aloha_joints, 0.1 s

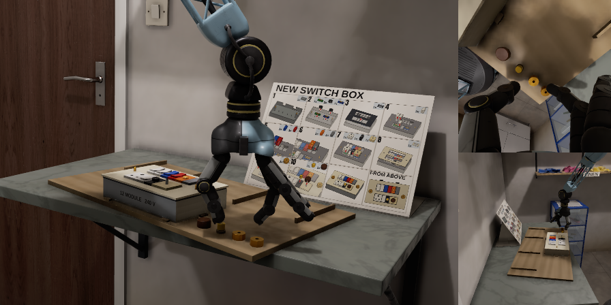R joints 47 46 -4 98 5 35 7, 511 -535 64, 1 -2 -100, 49 -87 2, 52, tips 0 -41 176, 30 120 161, 0 34 178, -30 119 162. Torso joints 529. Camera -355 -970 374, 86 46 -20, 48 -88 4
[0.819, 0.796, -0.070, 1.715, 0.086, 0.610, 0.127, 0.34, 0.000, -0.041, 0.176, 0.030, 0.120, 0.161, 0.000, 0.034, 0.178, -0.030, 0.119, 0.162, 0.529]

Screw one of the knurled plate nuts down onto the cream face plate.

[0.822, 0.802, -0.068, 1.716, 0.085, 0.599, 0.119, 0.33, 0.000, -0.039, 0.176, 0.030, 0.124, 0.157, 0.000, 0.034, 0.178, -0.030, 0.124, 0.157, 0.529]
